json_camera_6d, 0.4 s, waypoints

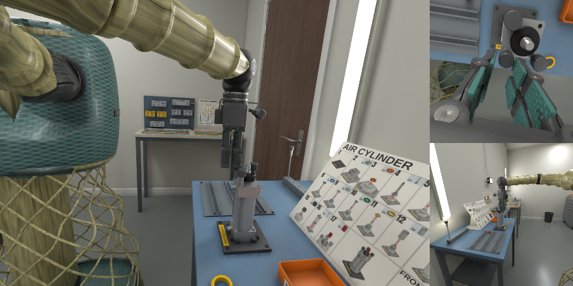R 42 43 522, -6 97 22, -1 22 -98, 26. Base. Camera 376, 6 -97 -22
{"arm": {"position": [0.042, 0.043, 0.522], "rotation": [0.998, 0.057, 0.003, -0.010, 0.219, -0.976], "gripper": 0.026}, "base": [0.000, 0.000, 0.000]}

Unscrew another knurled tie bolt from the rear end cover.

{"arm": {"position": [0.048, 0.041, 0.534], "rotation": [0.678, 0.203, -0.707, -0.733, 0.109, -0.672], "gripper": 0.026}, "base": [0.000, 0.000, 0.000]}
